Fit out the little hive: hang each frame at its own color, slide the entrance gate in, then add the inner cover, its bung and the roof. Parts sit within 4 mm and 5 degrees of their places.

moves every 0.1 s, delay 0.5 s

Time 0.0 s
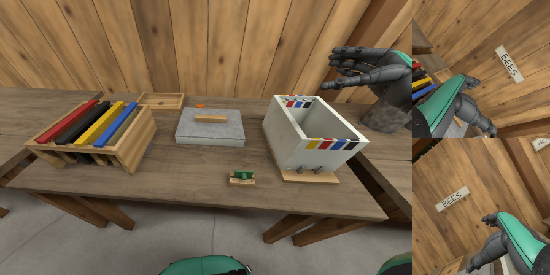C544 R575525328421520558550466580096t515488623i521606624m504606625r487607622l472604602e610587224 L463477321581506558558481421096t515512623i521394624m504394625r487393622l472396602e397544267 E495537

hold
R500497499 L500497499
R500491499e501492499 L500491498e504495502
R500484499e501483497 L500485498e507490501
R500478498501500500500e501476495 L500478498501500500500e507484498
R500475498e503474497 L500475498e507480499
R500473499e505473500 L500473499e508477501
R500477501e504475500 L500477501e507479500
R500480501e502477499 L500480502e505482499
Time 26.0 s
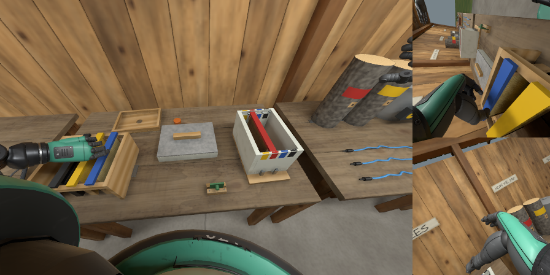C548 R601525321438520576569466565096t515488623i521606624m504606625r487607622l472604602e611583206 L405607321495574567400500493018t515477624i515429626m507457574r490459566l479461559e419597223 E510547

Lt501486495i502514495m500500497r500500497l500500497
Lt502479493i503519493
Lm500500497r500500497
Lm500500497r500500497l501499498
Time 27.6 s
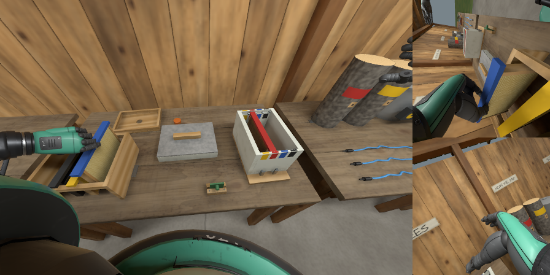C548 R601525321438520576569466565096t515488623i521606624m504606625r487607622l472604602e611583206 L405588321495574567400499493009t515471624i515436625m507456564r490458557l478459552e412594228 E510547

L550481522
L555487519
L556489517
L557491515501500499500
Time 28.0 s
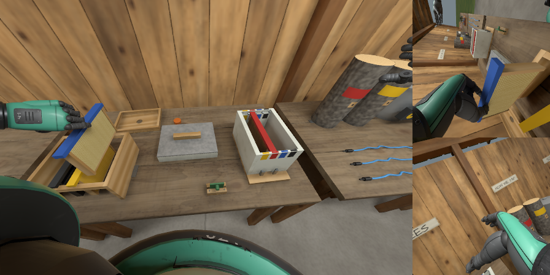C548 R601525321438520576569466565096t515488623i521606624m504606625r487607622l472604602e611583206 L411569326495575566400500492010t515471624i515437625m507455563r490458556l478458551e401586236 E510547

L558493514
L558494513500500499500
L559495512e495478537
L559496511501500499500e505483541
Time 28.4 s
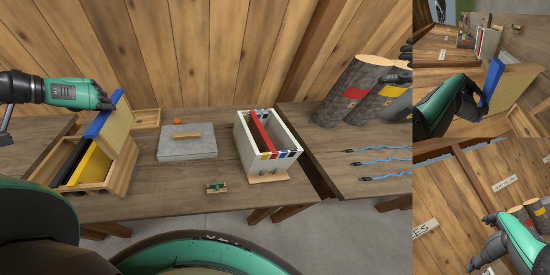C548 R601526321438520576569467565096t515488623i521606624m504606625r487607622l472604602e610583206 L434563335494575566400499492010t515471624i515437625m507455563r490458556l478458551e395580246 E510547

L559497511e517492545
L559497511501500499500t500480493r500499500e530502547
L559498511e541508547
L560498510500500499500
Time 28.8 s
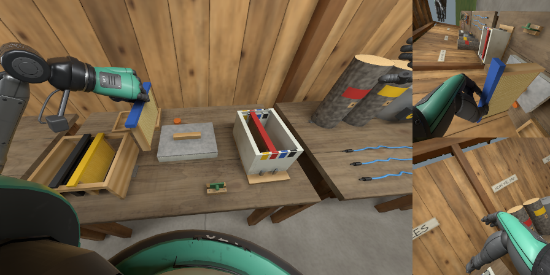C548 R601525321438520576569466564096t515488623i521606624m504606625r487607622l472604602e611583206 L458560340493575566400499491010t515471624i515437625m507455563r490458556l478458551e391570260 E510547

L561499509
L562499508501500499500
L561499507
L561500507
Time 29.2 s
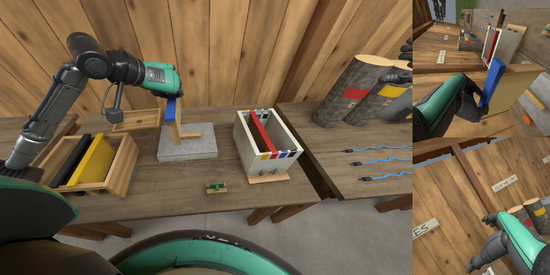C548 R601525321438520576569466564096t515488623i521606624m504606625r487607622l472604602e610583206 L483559345493575566400499490009t514470624i515436625m507455563r490457556l478458551e403569280 E510547

L561501506
L561501506t502480494
L561501505501500500500
L562502504e547485511
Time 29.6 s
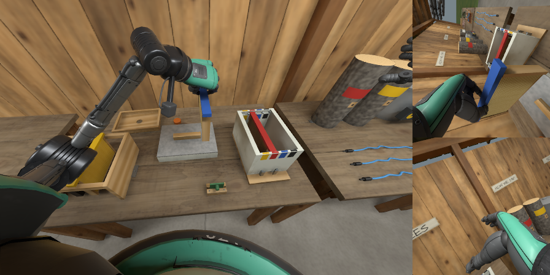C548 R601525321438520576569467564096t515488623i521606624m504606625r487607622l472604602e610583206 L509559349492575566401500489009t514470624i515436625m507455563r490457556l478458551e424570295 E510547

L562503503e544481509
L560505502e545484504
L558506500500500499500
L551508497e539488496
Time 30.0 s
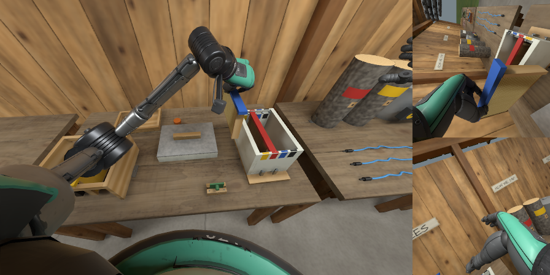C548 R601525321438520576569466564096t515488623i521606624m504606625r487607622l472604602e610583206 L531559352492575566401499489009t514470624i515436625m507455563r490457556l478458551e440568301 E510547

L542509495e527484498
L530507495e516483501
L519505495e509486502
L510503497e504493501
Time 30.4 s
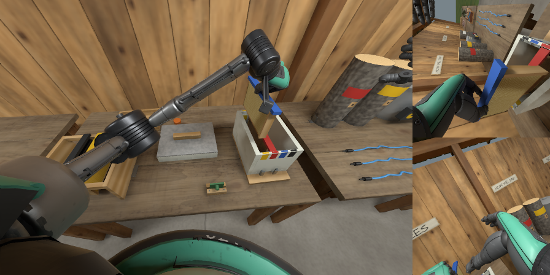C548 R601525321438520576569467565096t515488623i521606624m504606625r487607622l472604602e610583206 L559561353491575566401499488009t514470624i515436625m507455563r490457556l478458551e465559304 E510547

Lt503480494
hold
L500499499
hold
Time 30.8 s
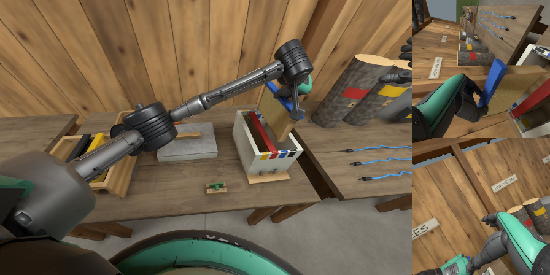C548 R601525321438520576569467565096t515488623i521606624m504606625r487607622l472604602e610583206 L572565352491575566401499488009t514470624i515436625m507455563r490457556l478458551e473553304 E510547

hold
L500505497502500500500e496498502
L500513495e493496503
L499523497502499500500e491495504
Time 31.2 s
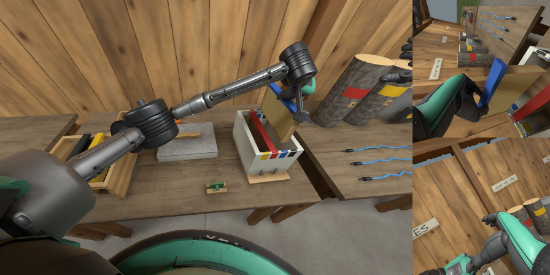C548 R601525321438520576569467565096t515488623i521606624m504606625r487607622l472604602e610583206 L574565351492575566401500488009t515471624i515436625m507455563r490457556l478458551e474552304 E510547

L499531499e492501502
L499540499e495512498
L499544499
L499540500
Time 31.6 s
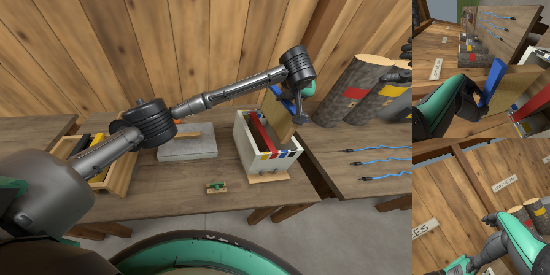C548 R601525321438520576569466565096t515488623i521606624m504606625r487607622l472604602e610583206 L574568350492573568401500488009t515471624i515436625m507455563r490457556l478458551e472552305 E510547

L500534500
L500524499
L500516499
L499508500
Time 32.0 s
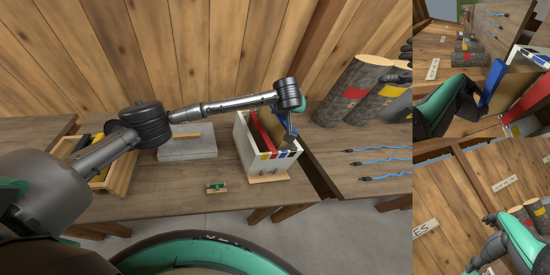C548 R601526321438520576569466565096t515488623i521606624m504606625r487607622l472604602e610583206 L573585350491573568401500487009t515471624i515436625m507455563r490457556l478458551e470556304 E510547

hold
hold
hold
hold
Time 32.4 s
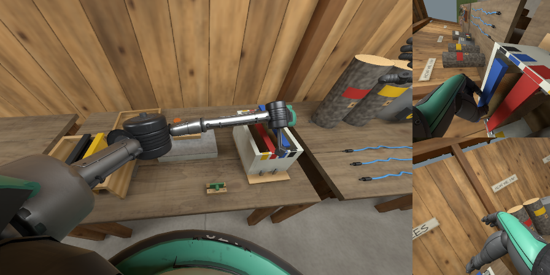C548 R601526321438520576569467565096t515488623i521606624m504606625r487607622l472604602e610583206 L573596350491572568401500487009t515471624i515436625m507455563r490457556l478458551e469561302 E510547

L500501500500500501500
L500504500501501502500
L500507500501501502500
L500507500t501485496i502514496
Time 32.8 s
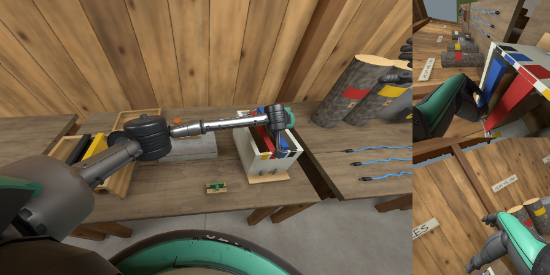C548 R601526321438520576569466565096t515488623i521606624m504606625r487607622l472604602e610583206 L573597350492573568401500487009t515471624i515436625m507455563r490457556l478458551e469561302 E510547

L500504500t501495499i501505499
Lt500501500i500499500
Lt500501500i500499500
Lt500502500i500499500
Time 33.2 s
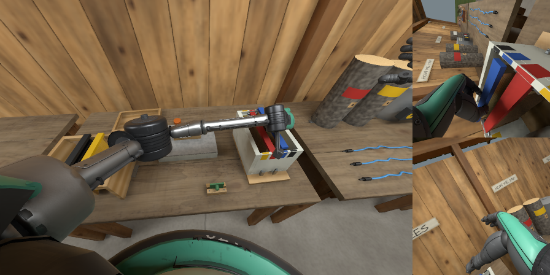C548 R601526321438520576569466565096t515488623i521606624m504606625r487607622l472604602e610583206 L573598350491572569401498488009t515471624i515436625m507455563r490457556l478458551e470561302 E510547

Lt500502500i500498500m500500501
Li500497500m500501505r500500503l500500503
Lt500502500m500501506r500502506l501502505
Lt500501500m499500506r500501504l501503506
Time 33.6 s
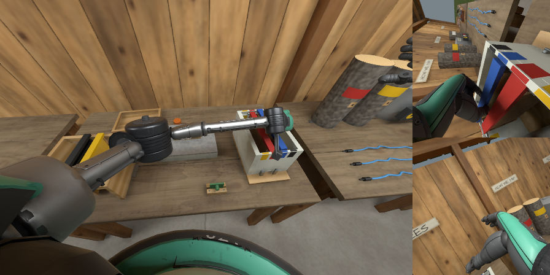C548 R601526321438520576569466565096t515488623i521606624m504606625r487607622l472604602e610583206 L573600350490572569401498488012t515472624i515435626m507455563r490457556l478458551e470562302 E510547

Lm499500503r500502505l500501503
Lm500500502l500500502
Lm500500502r500502503l500500502
Lm500500502r500500502
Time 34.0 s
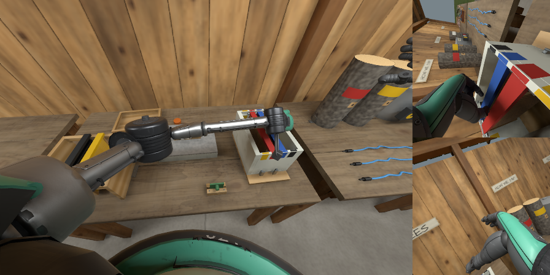C548 R601526321438520576569466565096t515488623i521606624m504606625r487607622l472604602e610583206 L573600350490572569401498488014t515474624i515432626m507456566r490457558l478458552e470562302 E510547

Lm500500502r500500502
Lm500500502l501500501
Lm500500502
Lm500500502l501501501
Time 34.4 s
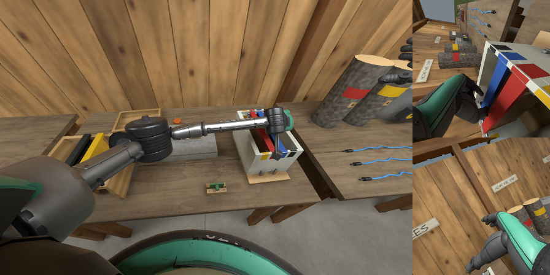C548 R601526321438520576569466565096t515488623i521606624m504606625r487607622l472604602e610583206 L573600350490572569401498488015t515475624i515431626m506457571r490460564l478460558e470562302 E510547

L500498500
L500491500
L499482500t500503500i500498500
L496471500498498498500t500504500i500496500
L492460499496496496500i500497500
L487448498495494494500e488483510
L481440498493493492500e485481511
